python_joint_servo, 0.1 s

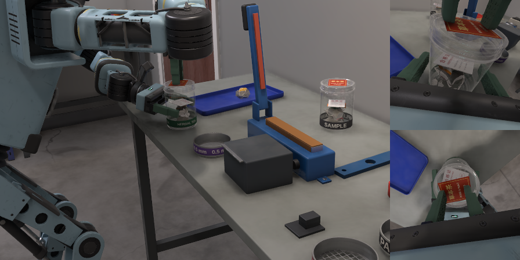R joints 114 61 -81 131 -88 95 114, 385 -249 139, -1 0 -100, -69 -72 0, 34. L joints 83 -1 -101 99 -23 -46 -97, 389 -258 54, 51 -83 -21, -85 -52 1, 92. Torso joints 379. Base. Camera -311 -1431 527, 49 79 -37, 83 -55 -6
right.servo_j([1.994, 1.060, -1.417, 2.294, -1.537, 1.658, 1.997])
right.gripper.move(0.034)
left.servo_j([1.451, -0.014, -1.758, 1.728, -0.399, -0.805, -1.701])
left.gripper.move(0.092)
torso.move(0.379)
base.move(0.000, 0.000, 0.000)

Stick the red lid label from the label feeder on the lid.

right.servo_j([2.020, 1.091, -1.391, 2.289, -1.495, 1.686, 1.965])
left.servo_j([1.451, -0.002, -1.758, 1.754, -0.398, -0.817, -1.704])
left.gripper.move(0.106)
